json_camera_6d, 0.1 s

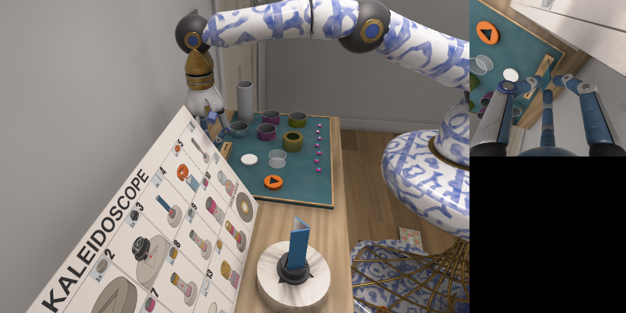R -64 -36 736, 6 79 60, -97 -10 22, 20, tips 0 -18 147, 15 9 146, -15 9 146. Base. Camera 1364, -5 -79 -61
{"arm": {"position": [-0.064, -0.036, 0.736], "rotation": [-0.231, 0.599, -0.767, -0.971, -0.097, 0.217], "gripper": 0.020, "thumb": [0.000, -0.018, 0.147], "index": [0.015, 0.009, 0.146], "middle": [-0.015, 0.009, 0.146]}, "base": [0.000, 0.000, 0.000]}

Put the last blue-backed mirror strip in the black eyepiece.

{"arm": {"position": [-0.064, -0.035, 0.737], "rotation": [-0.230, 0.599, -0.767, -0.972, -0.097, 0.216], "gripper": 0.020, "thumb": [0.000, -0.018, 0.147], "index": [0.016, 0.009, 0.146], "middle": [-0.015, 0.009, 0.146]}, "base": [0.000, 0.000, 0.000]}
